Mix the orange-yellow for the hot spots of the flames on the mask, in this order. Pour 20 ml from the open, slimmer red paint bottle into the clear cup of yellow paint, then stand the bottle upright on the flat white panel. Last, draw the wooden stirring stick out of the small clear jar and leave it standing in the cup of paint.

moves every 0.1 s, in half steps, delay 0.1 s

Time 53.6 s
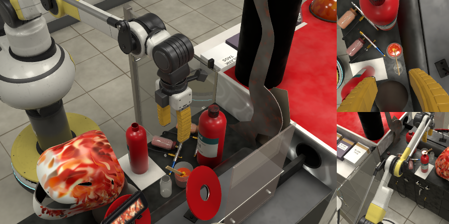C546 R502702428500600500562500422057e424644506

hold
hold
hold
hold
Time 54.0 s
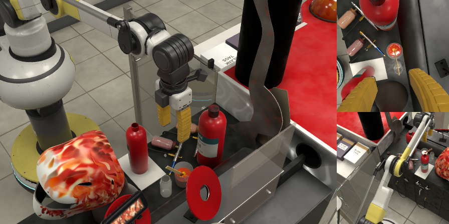C546 R502702428500600500562500422057e424644506

hold
hold
hold
hold
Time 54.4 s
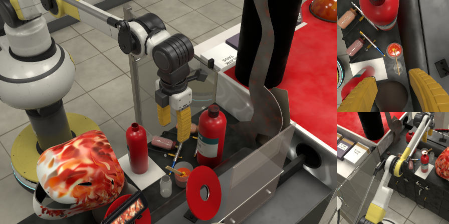C546 R502702428500600500562500422057e424644506

hold
hold
hold
hold
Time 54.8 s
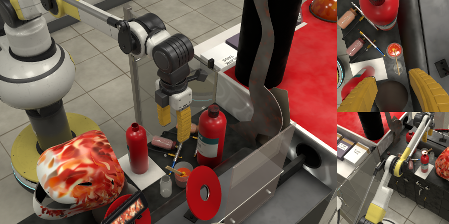C546 R502702428500600500562500422057e424644506

hold
hold
hold
hold
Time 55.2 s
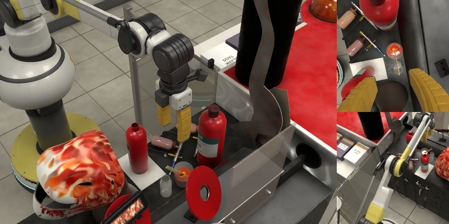C546 R502702428500600500562500422057e424644506

hold
hold
hold
hold
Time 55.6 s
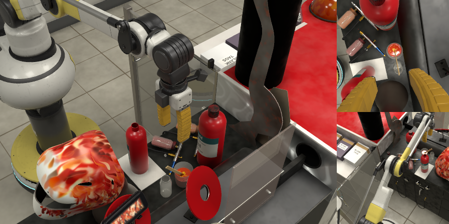C546 R502702428500600500562500422057e424644506

done
